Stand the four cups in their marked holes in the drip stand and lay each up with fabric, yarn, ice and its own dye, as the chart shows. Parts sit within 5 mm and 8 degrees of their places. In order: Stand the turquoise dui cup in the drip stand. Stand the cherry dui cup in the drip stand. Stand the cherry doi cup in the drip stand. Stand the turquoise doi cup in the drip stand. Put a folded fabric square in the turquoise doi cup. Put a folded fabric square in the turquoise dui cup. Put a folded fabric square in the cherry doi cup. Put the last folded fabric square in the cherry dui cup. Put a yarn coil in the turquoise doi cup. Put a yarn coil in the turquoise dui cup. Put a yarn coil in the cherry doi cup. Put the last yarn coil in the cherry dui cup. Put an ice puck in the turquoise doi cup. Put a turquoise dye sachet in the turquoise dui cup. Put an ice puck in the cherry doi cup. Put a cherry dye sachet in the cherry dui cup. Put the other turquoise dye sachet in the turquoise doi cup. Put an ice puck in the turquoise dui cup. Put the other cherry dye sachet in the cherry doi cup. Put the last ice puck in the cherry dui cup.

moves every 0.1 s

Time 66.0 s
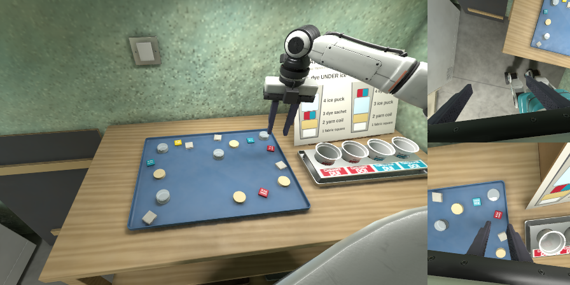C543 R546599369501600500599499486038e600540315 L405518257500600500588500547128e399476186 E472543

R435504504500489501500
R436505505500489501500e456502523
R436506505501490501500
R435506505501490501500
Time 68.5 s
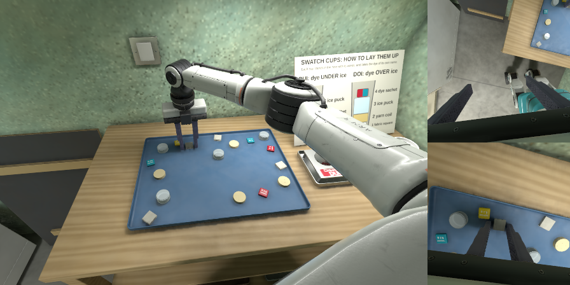C543 R476620374500600500598500520038e535549327 L405518257500600500588500547128e399476186 E472543

hold
hold
hold
hold
R503495500
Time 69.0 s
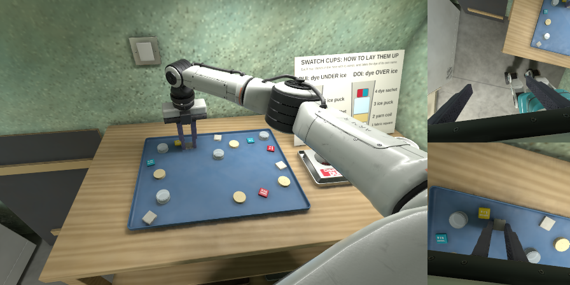C543 R476620374500600500598500520027e535549327 L405518257500600500588500547128e399476186 E472543

R507489500
R516484499
R527483497
R540482497
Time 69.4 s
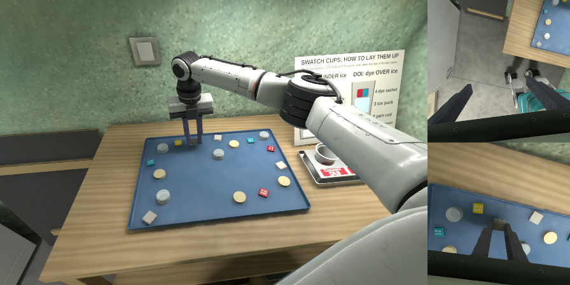C543 R483614374500600501598500520027e544547329 L405518257500600500588500547128e399476186 E472543

R549482496499501500500
R556484495e556492499
R560486494
R562487494499501500500
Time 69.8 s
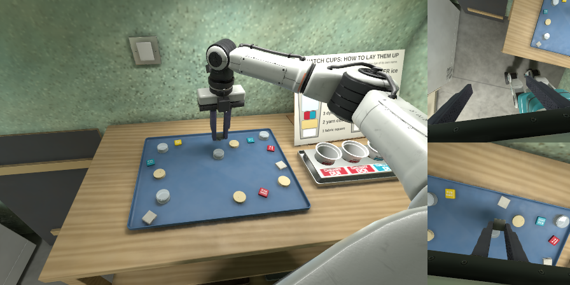C543 R507606372500600501598500519027e569544329 L405518257500600500588500547128e399476186 E472543

R562487495
R562489495499501499500
R562490495499501499500
R563491495499502499500
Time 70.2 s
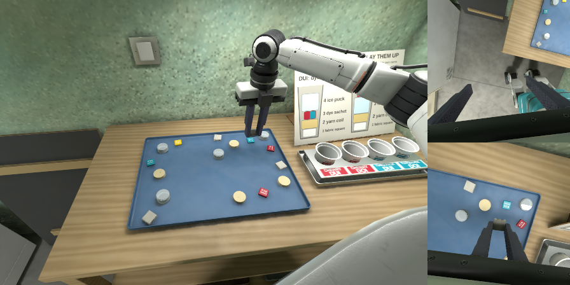C543 R534601370500600501598500517027e591542321 L405518257500600500588500547128e399476186 E472543

R563492495
R562492495499501500500
R562493495499501500500
R562493495
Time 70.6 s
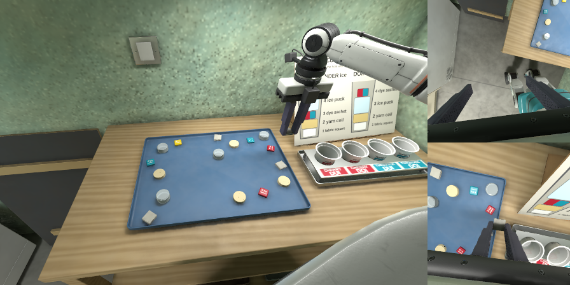C543 R561598367499600500599501516027e608539309 L405518257500600500588500547128e399476186 E472543

R562494495500501499500
R562494495500502499500
R563495495
R563496495
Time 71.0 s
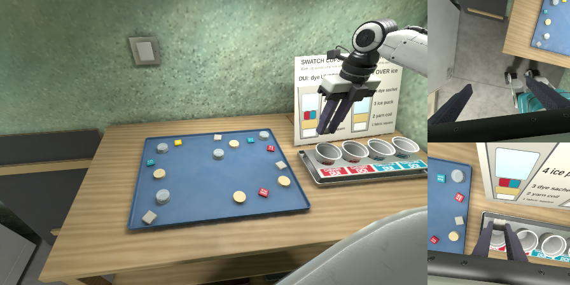C543 R588595365500600500599500514027e618537296 L405518257500600500588500547128e399476186 E472543

R563497495500501500500
R562498495500502500500
R562499495
R563500495500501499500
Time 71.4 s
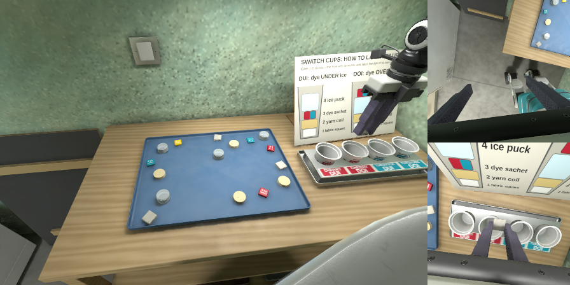C543 R616594362499600500599501512027e623534288 L405518257500600500588500547128e399476186 E472543

R562501495
R557503496
R552506497500501498500
R542509498
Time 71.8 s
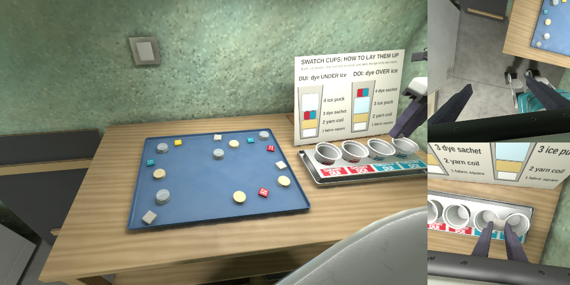C543 R641595360499600499599501511027e623534288 L405518257500600500588500547128e399476186 E472543

R532510498
R520510499
R510510500
R504506500
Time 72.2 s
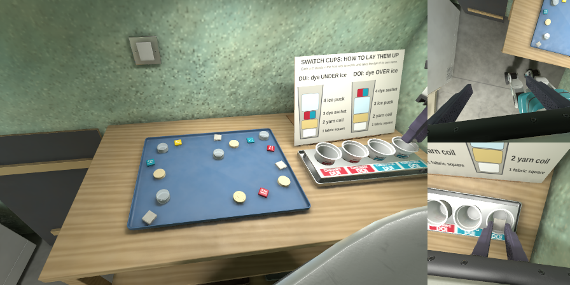C543 R651600359500600499599500511027e621535291 L405518257500600500588500547128e399476186 E472543

hold
hold
hold
R500504500
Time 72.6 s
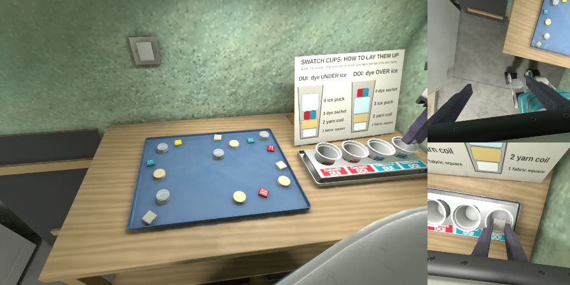C543 R651600359500600499599500511027e621535291 L405518257500600500588500547128e399476186 E472543

R500508500
R501508500
R501506500501500500510
R500504500501500500505
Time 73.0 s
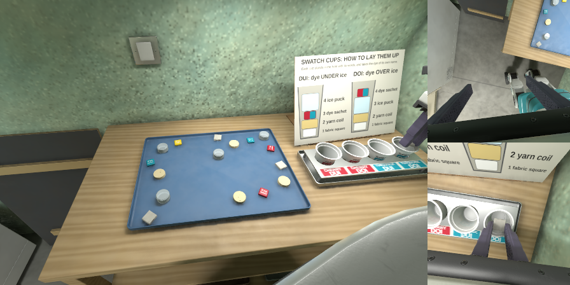C543 R651603359500600500599500511027e622535290 L405518257500600500588500547128e399476186 E472543

hold
hold
hold
hold
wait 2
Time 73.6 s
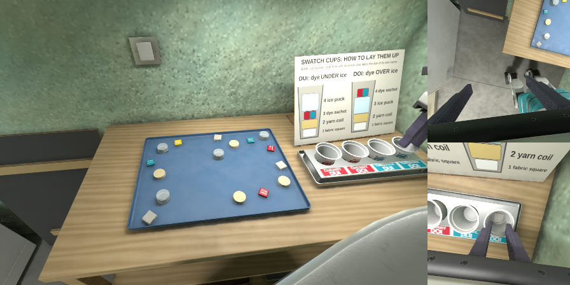C543 R651604359500600500599500511032e622535290 L405518257500600500588500547128e399476186 E472543

R500494500
R498487501
R490480502
R479478503500501500505
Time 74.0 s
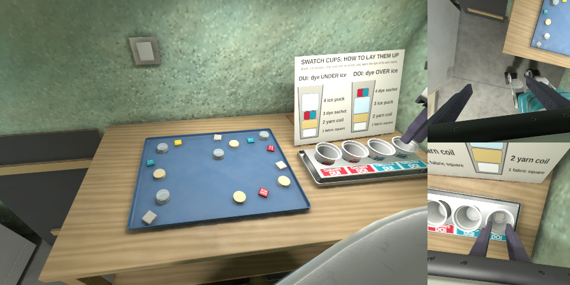C543 R649599360500600500599500511032e622535290 L405518257500600500588500547128e399476186 E472543

R463483506500502500500
R449490509499502500500
R441497510499502501500
R437501511500503501500
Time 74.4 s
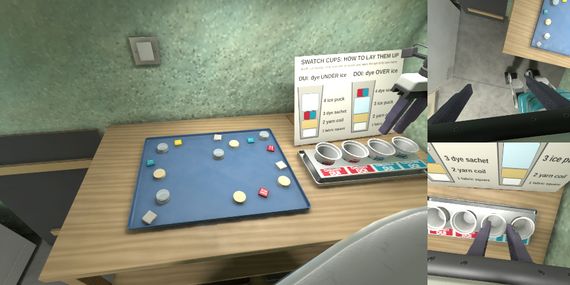C543 R629593363501600500600499508037e622534289 L405518257500600500588500547128e399476186 E472543

R436503510500503501500
R436504510500503501500
R436505511500503501500
R436506511499503501500
